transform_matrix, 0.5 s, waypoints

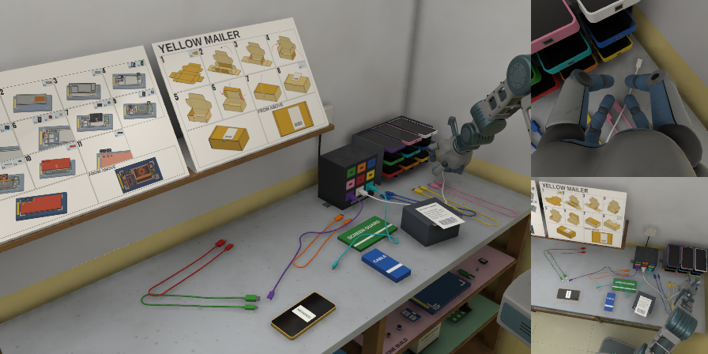R 735 -224 67, 66 -24 -71, -72 -49 -50, 32, tips 0 -26 158, 26 0 157, 0 26 157, -26 0 157. Base. Camera -368 1014 854, 78 -41 -47, -47 -88 -1
matrix: 0.225 -0.719 0.657 0.735 -0.839 -0.486 -0.244 -0.224 0.495 -0.497 -0.713 0.067; gripper: 0.032; thumb: 0.000 -0.026 0.158; index: 0.026 0.000 0.157; middle: 0.000 0.026 0.157; ring: -0.026 0.000 0.157
base: 0.000 0.000 0.000

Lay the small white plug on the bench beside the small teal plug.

matrix: 0.159 -0.757 0.634 0.744 -0.854 -0.428 -0.297 -0.270 0.496 -0.495 -0.714 0.054
